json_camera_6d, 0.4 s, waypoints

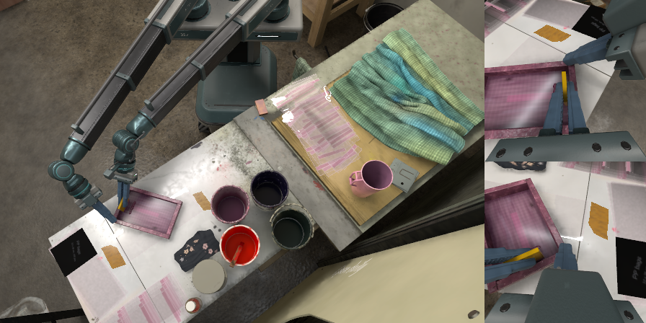R -454 202 1127, 48 73 49, -73 64 -24, 0. L -423 147 1143, -19 89 41, -96 -26 11, 6. Camera 1153, -1 -36 -93
{"right": {"position": [-0.454, 0.202, 1.127], "rotation": [0.492, 0.242, -0.836, -0.728, 0.641, -0.243], "gripper": 0.000}, "left": {"position": [-0.423, 0.147, 1.143], "rotation": [-0.206, 0.377, -0.903, -0.959, -0.260, 0.111], "gripper": 0.006}}

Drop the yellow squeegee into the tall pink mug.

{"right": {"position": [-0.454, 0.202, 1.129], "rotation": [0.498, 0.251, -0.830, -0.727, 0.643, -0.242], "gripper": 0.000}, "left": {"position": [-0.311, 0.095, 1.085], "rotation": [-0.082, 0.042, -0.996, -0.983, -0.166, 0.074], "gripper": 0.000}}
